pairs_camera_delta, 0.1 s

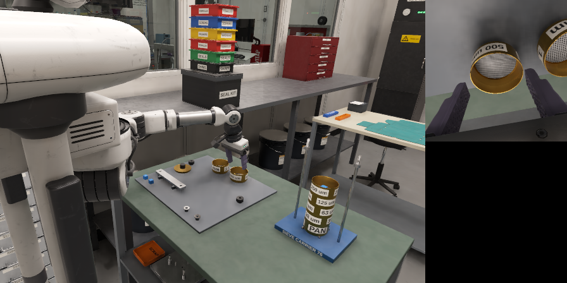R 101 89 1175, 15 84 52, -67 -30 68, 69. Base. Camera 1440, 4 -93 -37

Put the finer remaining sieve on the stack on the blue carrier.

position x=+2 y=+10 z=+7 rotation rx=+0.0 ry=+0.0 rz=+0.0 grip=+13
